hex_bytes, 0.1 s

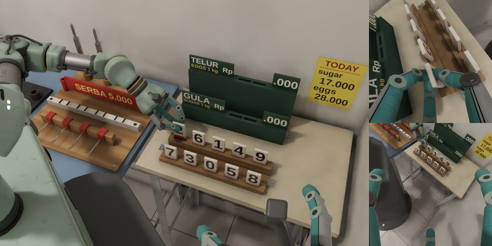R 85 422 176, -9 66 74, 98 21 -7, 142, tips 0 -82 147, 71 41 147, -71 41 147. L -54 745 677, 67 68 -29, -40 0 -92, 2, tips 0 13 146, 6 -5 145, -5 -5 145. Base. Camera 836, -4 74 67, 100 5 0

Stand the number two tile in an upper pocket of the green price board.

7FF7FC7FE8008008000008008008008008008008008008008C176C7D2800800800D36800800800800800800800800800800800800
